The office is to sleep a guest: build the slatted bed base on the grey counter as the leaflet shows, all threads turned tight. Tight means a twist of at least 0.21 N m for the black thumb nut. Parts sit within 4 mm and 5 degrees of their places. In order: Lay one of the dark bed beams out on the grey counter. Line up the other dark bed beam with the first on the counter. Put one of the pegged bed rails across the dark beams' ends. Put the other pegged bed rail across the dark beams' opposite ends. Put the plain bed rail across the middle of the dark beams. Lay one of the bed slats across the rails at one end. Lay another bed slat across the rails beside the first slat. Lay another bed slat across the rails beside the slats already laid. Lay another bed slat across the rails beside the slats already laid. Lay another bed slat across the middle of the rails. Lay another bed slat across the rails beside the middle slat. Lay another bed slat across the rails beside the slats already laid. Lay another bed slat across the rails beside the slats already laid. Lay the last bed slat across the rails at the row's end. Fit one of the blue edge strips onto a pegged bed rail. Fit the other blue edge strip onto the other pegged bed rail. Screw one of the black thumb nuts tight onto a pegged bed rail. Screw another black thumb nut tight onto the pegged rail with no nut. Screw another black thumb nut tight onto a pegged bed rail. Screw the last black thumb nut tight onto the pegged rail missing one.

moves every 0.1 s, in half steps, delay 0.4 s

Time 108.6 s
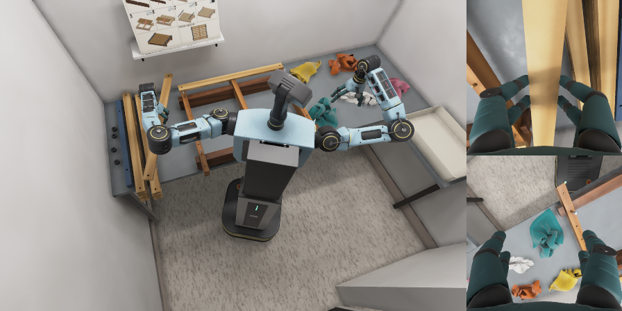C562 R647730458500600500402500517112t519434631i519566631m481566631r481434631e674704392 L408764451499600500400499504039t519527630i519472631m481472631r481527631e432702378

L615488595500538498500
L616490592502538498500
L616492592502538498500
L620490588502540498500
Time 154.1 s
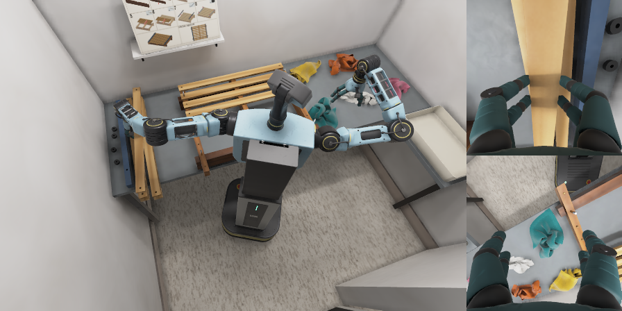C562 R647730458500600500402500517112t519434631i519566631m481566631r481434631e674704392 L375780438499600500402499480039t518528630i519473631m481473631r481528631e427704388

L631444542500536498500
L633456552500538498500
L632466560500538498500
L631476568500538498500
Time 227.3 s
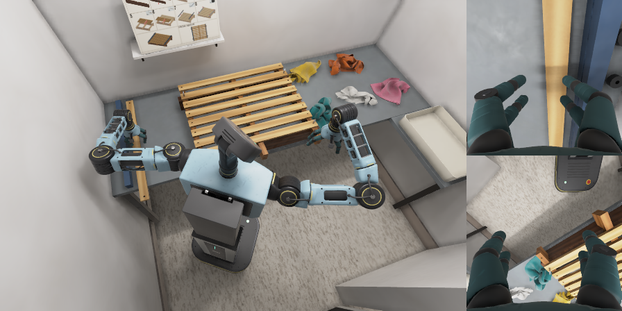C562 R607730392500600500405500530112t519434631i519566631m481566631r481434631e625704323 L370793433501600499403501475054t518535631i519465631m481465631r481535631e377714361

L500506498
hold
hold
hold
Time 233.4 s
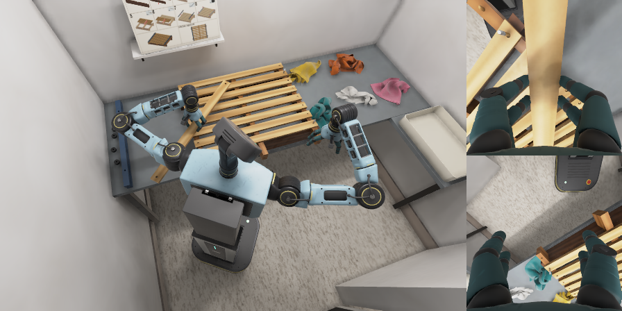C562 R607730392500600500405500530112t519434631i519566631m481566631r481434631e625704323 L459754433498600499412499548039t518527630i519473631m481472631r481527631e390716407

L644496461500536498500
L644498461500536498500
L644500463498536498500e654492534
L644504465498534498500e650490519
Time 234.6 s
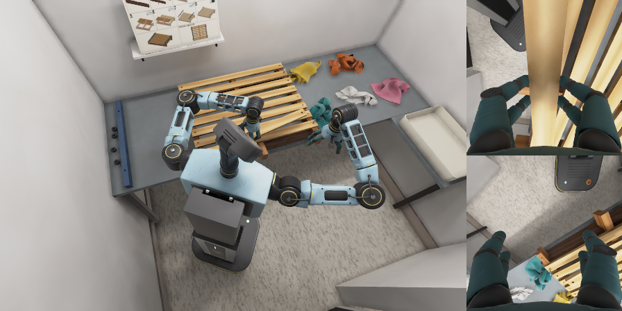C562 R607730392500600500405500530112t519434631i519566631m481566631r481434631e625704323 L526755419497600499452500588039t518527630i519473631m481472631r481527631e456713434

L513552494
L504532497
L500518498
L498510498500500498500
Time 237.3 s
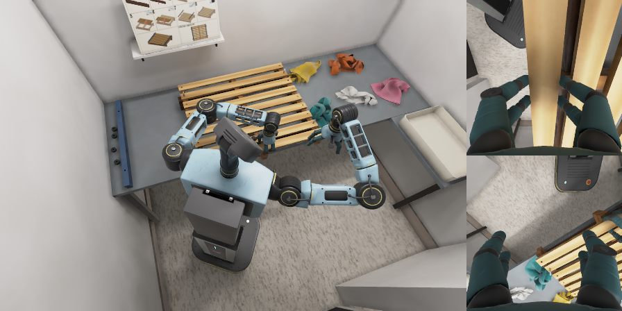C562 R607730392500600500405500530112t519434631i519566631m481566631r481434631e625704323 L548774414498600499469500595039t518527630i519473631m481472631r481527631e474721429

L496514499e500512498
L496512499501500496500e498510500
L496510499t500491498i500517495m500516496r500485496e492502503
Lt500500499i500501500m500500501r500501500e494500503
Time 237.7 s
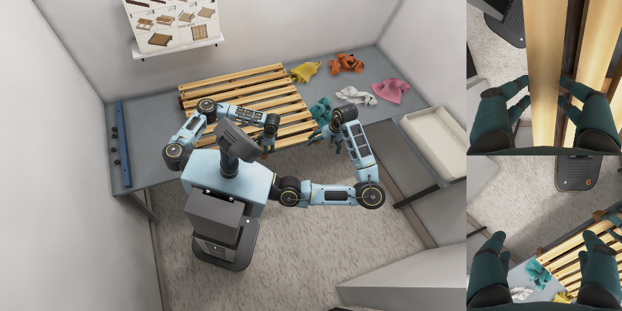C562 R607730392500600500405500530112t519434631i519566631m481566631r481434631e625704323 L548777414498600499469500595039t518527630i519473631m481472631r481527631e474721429

Lt500502500i500498500m500498500r500502500
Lt500504500i500496500m500496500r500504500
Lt500506500i500493500m500494499r500506500
Lt500506501m500494500r500507501
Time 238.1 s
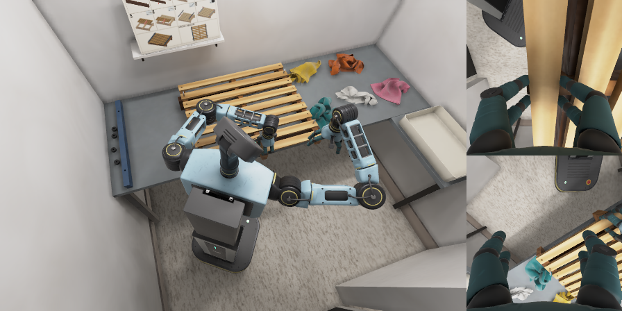C562 R607730392500600500405500530112t519434631i519566631m481566631r481434631e625704323 L548779414500600500469500595040t518528630i519472631m481472631r481528631e473723429

Lt500503501i500496500m500497500r500507501
Li500499500r500507501
L498502500500500500500r500507500
hold
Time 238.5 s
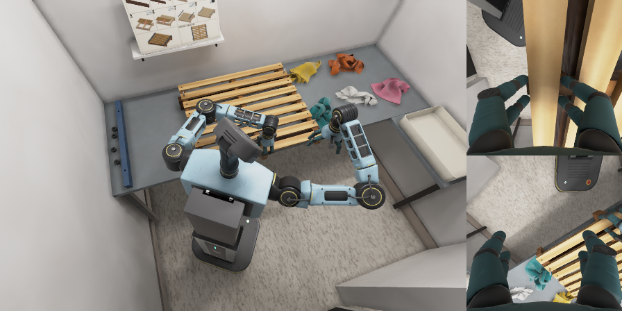C562 R607730392500600500405500530112t519434631i519566631m481566631r481434631e625704323 L548779414500600500469500595050t518533630i519467631m481467631r481531631e473723429

Lt501500500
L498502498r500501500
Lr500499500
Lr500498500
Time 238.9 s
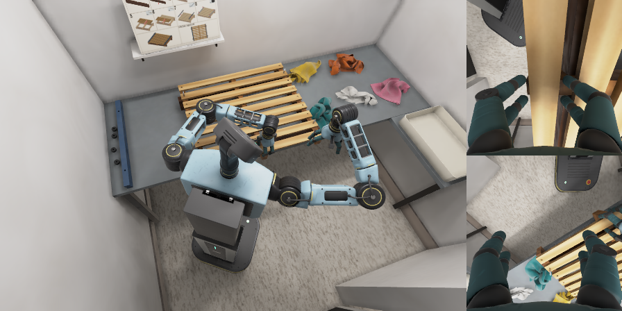C562 R607730392500600500405500530112t519434631i519566631m481566631r481434631e625704323 L548779414500600500469500595054t518535631i519465631m481465631r481536631e473723429

L496498499r500497500
L496476499
L494452499
L480432503500496500500
L459426508500490500500
L424432517500482500500
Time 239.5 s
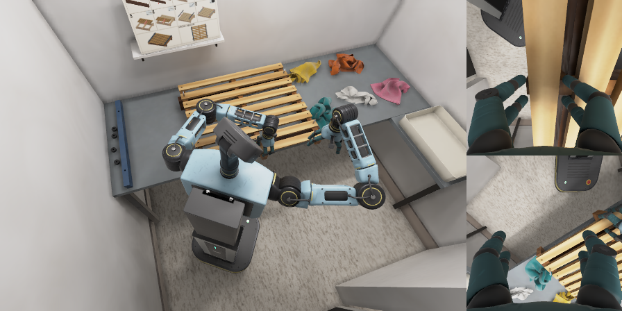C562 R607730392500600500405500530112t519434631i519566631m481566631r481434631e625704323 L548779414499600500469499595054t519535631i519465631m481465631r481537631e473723429

L395442527500476500500t499495500i500505500m500505500r500495500
L371456533500472500500
L362468536500470500500t500495500i500505500m500505500r500495500e367490519
L357480535498468502500t500496500i500505500m500504500r500495500e362494510
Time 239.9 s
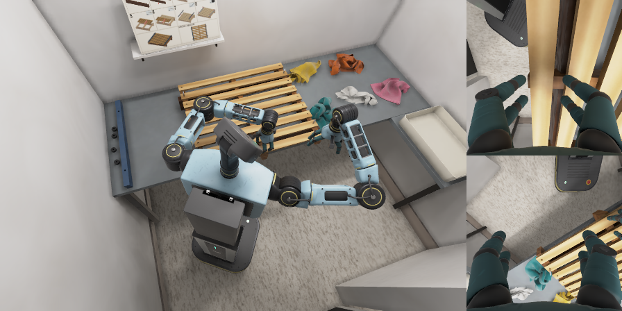C562 R608730392500600500405500530112t519434631i519566631m481566631r481434631e625704323 L544769415500600500466500594054t519535631i519465631m481465631r481535631e470719430

L357488535498468502500t500493498i500510498m500510498r500490498e358498498
L357496535498468502500t500498500i500502500m500502500r500497500e356502484
L356502535500468502500
L356506535500468502500
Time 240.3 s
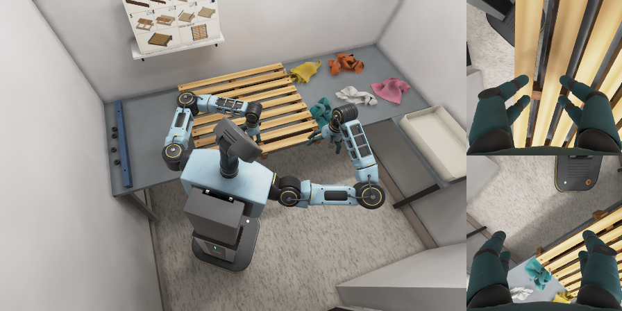C562 R607730392500600500405500530112t519434631i519566631m481566631r481434631e625704323 L527763419501600500454500589046t518531631i519469631m481469631r481531631e453717435

L356510535498468502500
L355514533498468502500r500501500
L355518533498468502500
L355520529500468502500
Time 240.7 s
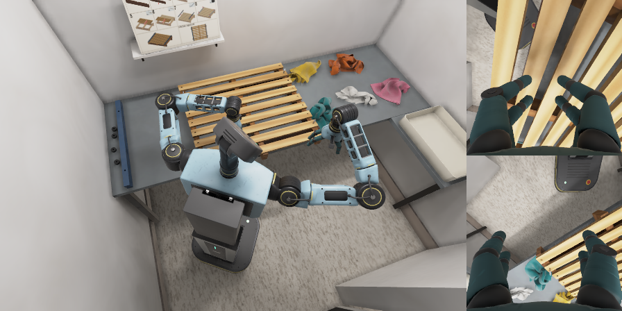C562 R607730392500600500405500530112t519434631i519566631m481566631r481434631e625704323 L502761426501600500437500578038t519527631i519473631m481473631r481526631e429717433

L356522527500470502500
L356524525500470502500
L356524523500470502500
L355524519500468502500
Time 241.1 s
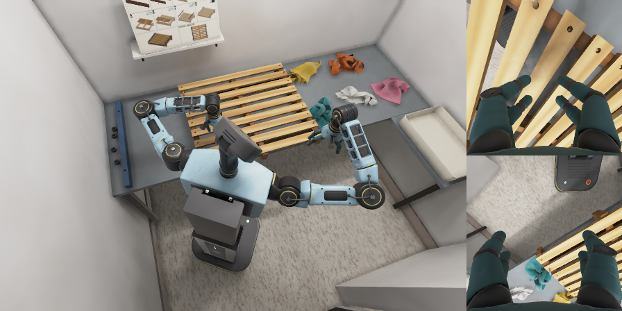C562 R607730392500600500405500530112t519434631i519566631m481566631r481434631e625704323 L479764432501600500424501566039t519528631i519472631m481473631r481527631e406718423

L355524517500468502500
L354524513498468502500
L354524509500470502500
L353524505500470502500e473486399
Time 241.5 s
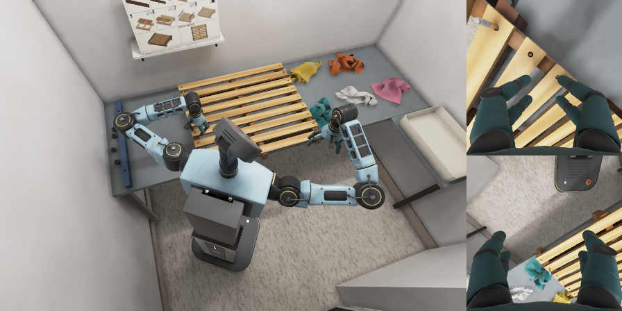C562 R607730392500600500405500530112t519434631i519566631m481566631r481434631e625704323 L456767436501600500415501552039t519528631i519472631m481473631r481527631e389718405

L353524503500468502500e480492404
L355524501500468502500
L354524499500468502500
L356524499500470502500
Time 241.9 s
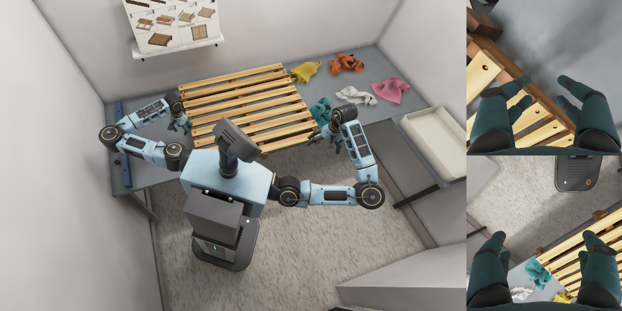C562 R607730392500600500405500530112t519434631i519566631m481566631r481434631e625704323 L433771438501600500407501536039t519528631i519472631m481473631r481527631e380715386

L354524499500470502500
L356526499500470502500e501494464
L356526499500468502500e500500474
L356528499500468502500e500504486
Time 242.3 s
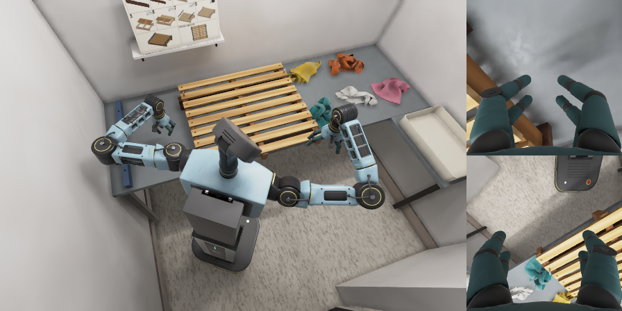C562 R607730392500600500405500530112t519434631i519566631m481566631r481434631e625704323 L410775438501600500402501519039t519528631i519472631m481473631r481527631e377713371

L356528499500468502500e500502498
L356530499500470502500e499506508
L356530499501470504500
L359530500501470504500
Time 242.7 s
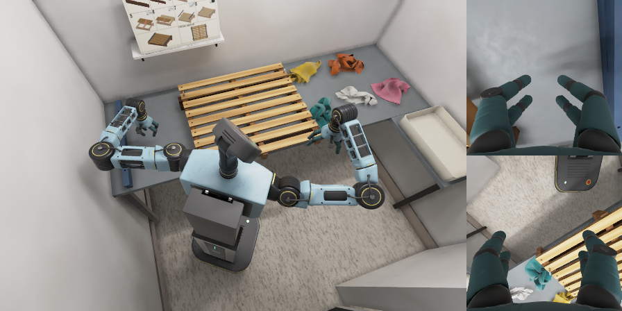C562 R607730392500600500405500530112t519434631i519566631m481566631r481434631e625704323 L387779438501600500400501502039t519528631i519472631m481473631r481527631e377712364

L365530501501472504500
L383526501500474502500
L409520501500480502500
L443518500
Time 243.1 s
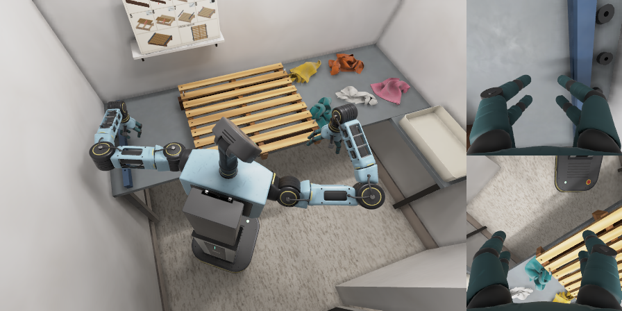C562 R607730392500600500405500530112t519434631i519566631m481566631r481434631e625704323 L364784438501600500401501485039t519528631i519472631m481473631r481527631e377713365

L472518502
L490516499
L498512500
hold
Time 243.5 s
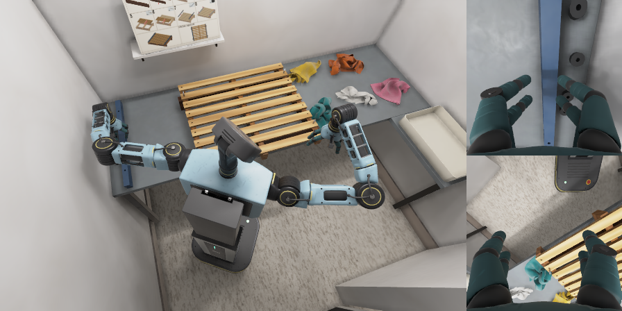C562 R607730392500600500405500530112t519434631i519566631m481566631r481434631e625704323 L345789439502600499404501472039t519528631i519472631m481473631r481527631e377714371

hold
hold
hold
hold
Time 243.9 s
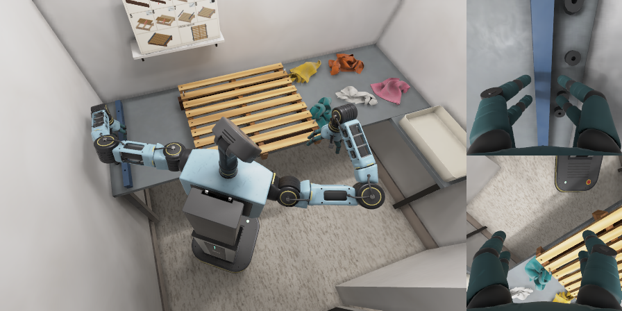C562 R607730392500600500405500530112t519434631i519566631m481566631r481434631e625704323 L343791439501600500404500471039t519528631i519472631m481473631r481527631e377715374

L502498498
L504498497
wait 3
L503512495
L505528495
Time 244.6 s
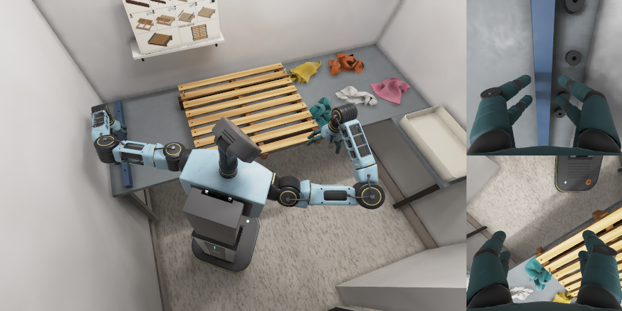C562 R607730392500600500405500530112t519434631i519566631m481566631r481434631e625704323 L343792439500600500404500471039t519528631i519472631m481473631r481527631e377715374

L506540497
L502542498
L500528500
L500514498
hold
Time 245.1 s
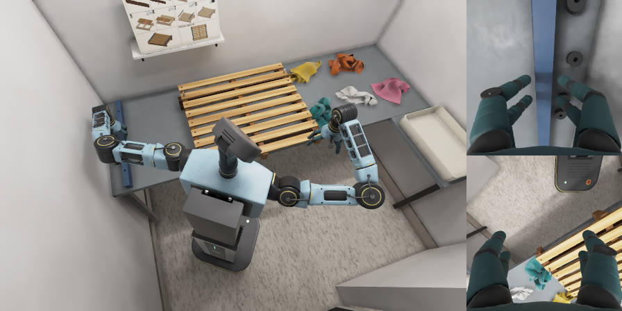C562 R607730392500600500405500530112t519434631i519566631m481566631r481434631e625704323 L344793439500600499404500471039t519528631i519472631m481473631r481527631e377715374

Lt500495500i500505500m500505500r500494500
Lr500490500
Lt500495500i500505500m500505500r500495500
Lt500495500i500506500m500505500
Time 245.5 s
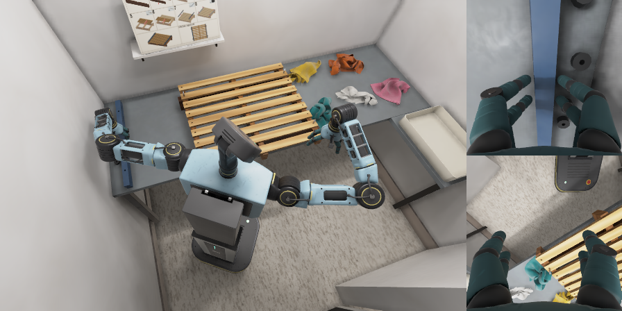C562 R607730392500600500405500530112t519434631i519566631m481566631r481434631e625704323 L344799439501600499404500471039t519528631i519472631m481473631r481527631e377716376

Lt500495500i500506500m500505500r500502500
Lt500495498i500509497m500509497r500490497
Lt500485494i500523490m500523491r500474490
Lt500476489i500535481m500534482r500464482
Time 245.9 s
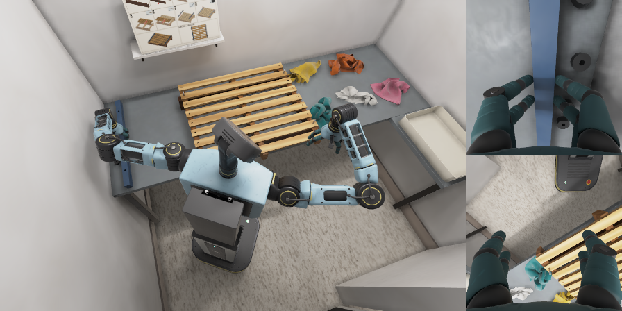C562 R607730392500600500405500530112t519434631i519566631m481566631r481434631e625704323 L344799439500600500404500471030t519523631i519477631m481477631r481521631e377716376

L502498498t500478490i500533483m500532483r500467483
hold
Lt500480491i500532483r500468484
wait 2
L508472501500498500500
L521448507500494500500
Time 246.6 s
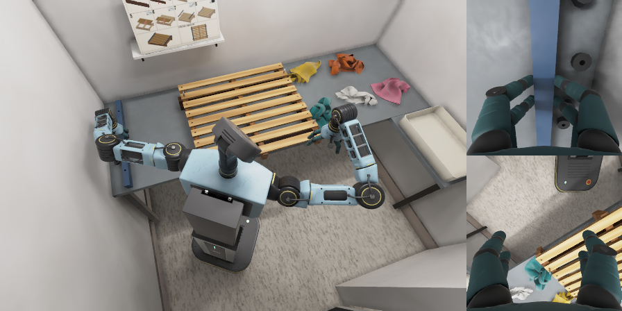C562 R607730392500600500405500530112t519434631i519566631m481566631r481434631e625704323 L344799439500600500404500471024t519519630i519480631m481480631r481519631e377716376

L551424519500488500500
L579416531500482500500t500479491i500533483m500533483r500467483
L605418541500478500500e499496490
L618426548500476500500
L625434553500474500500
L627442554500474500500
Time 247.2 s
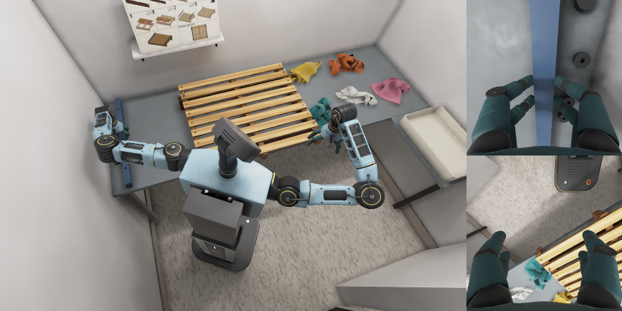C562 R607730392500600500405500530112t519434631i519566631m481566631r481434631e625704323 L347793440500600500405500468024t519519630i519480631m481480631r481519631e377715374

L632448558500474500500
L632454560500474498500
L634458559502474498500
L634462559502476498500
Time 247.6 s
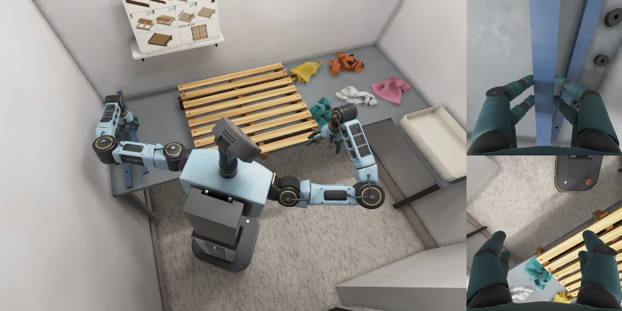C562 R607730392500600500405500530112t519434631i519566631m481566631r481434631e625704323 L364781448500600500410500456024t519519630i519480631m481480631r481519631e377714373

L634464558502476500500
L635464555500476500500
L635466553500476500500
L637466551500476498500
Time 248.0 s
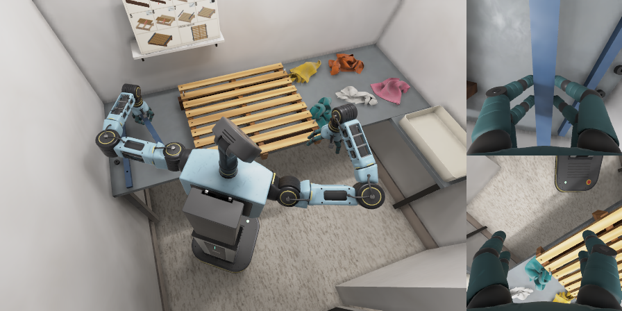C562 R607730392500600500405500530112t519434631i519566631m481566631r481434631e625704323 L385773458500600499418499443024t519519630i519480631m481480631r481519631e378715382

L638468549502478498500
L640468546502478498500
L640470543502478500500e565498590
L641470540500478500500e573494588
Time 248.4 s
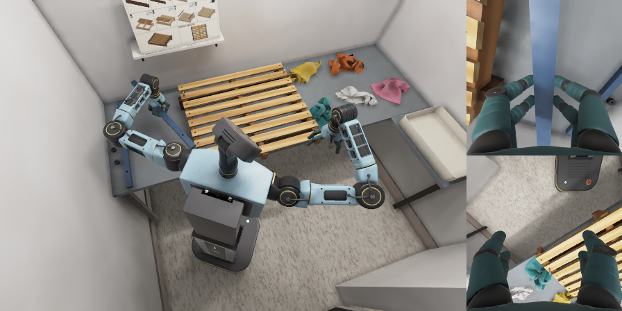C562 R607730392500600500405500530112t519434631i519566631m481566631r481434631e625704323 L407768467499600500426499433024t519519630i519480631m481480631r481519631e383716395

L639474539500478500500e580492581
L634476535502480500500e586494575
L617480530502484498500e580494561
L594484521502488498500e565494545
